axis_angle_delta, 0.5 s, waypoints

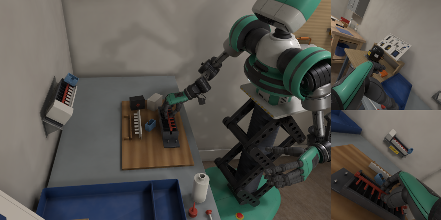R 465 -110 75, 24 -9 -97, 94 -22 26, 3, tips 16 38 124, 25 55 125, 7 56 125, -10 42 56, -22 42 51. L 377 453 295, 76 -56 -32, -62 -78 -11, 96, tips 15 12 123, 21 -106 124, 4 -106 125, -13 -107 122, -28 -104 102. Base. Camera 878 880 866, -30 -76 -58, -94 34 5

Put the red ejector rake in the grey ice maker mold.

right position: 0.1 -0.1 -0.6; rotation: -0.84 -0.24 -0.48 2.1; gripper: 0.0; thumb: 0.3 2.6 -1.2; index: -0.4 -1.3 -0.6; middle: -0.2 -1.3 -0.7; ring: 0.0 0.0 0.1; little: 0.0 0.0 0.1
left position: 0.0 0.0 0.0
base: 0.0 0.0 0.0
